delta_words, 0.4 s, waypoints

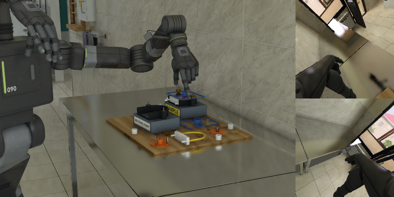R -273 165 1190, 0 100 0, 77 0 -64, 96, tips 15 -12 123, 21 106 124, 4 106 125, -13 107 122, -28 104 102. L 110 341 1574, 3 99 12, -28 -11 95, 72, tips 15 12 123, 15 -105 124, 6 -44 75, -10 -40 66, -21 -39 60. Camera 616, 0 23 97, 100 2 0

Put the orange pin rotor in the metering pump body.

R away 1 L left 51 down 84 away 133 tipnear 4 cw 20 tipleft 3 close 1t500500500i500500501m500500500r499500501l500500500
